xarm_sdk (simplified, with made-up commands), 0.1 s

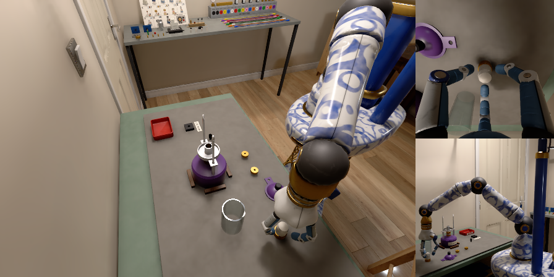R 548 257 58, 1 0 -100, 69 72 1, 45, tips 0 -31 146, 27 15 146, -27 15 147. Base. Camera 804 342 567, -35 -62 -70, -86 51 -2
arm.set_servo_cartesian([547.9, 257.4, 57.9, 179.6, 0.1, 136.2])
arm.set_gripper_position(271)
arm.move_thumb(0.0, -30.5, 146.3)
arm.move_index(26.7, 15.4, 146.3)
arm.move_middle(-26.6, 15.4, 146.5)
base.move(0.0, 0.0, 0.0)

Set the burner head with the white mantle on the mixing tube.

arm.set_servo_cartesian([548.1, 257.7, 35.8, 179.5, 0.2, 136.2])
arm.move_thumb(0.0, -30.1, 146.3)
arm.move_index(26.2, 15.0, 146.2)
arm.move_middle(-26.3, 15.0, 146.5)
base.move(-0.1, -0.1, 0.0)
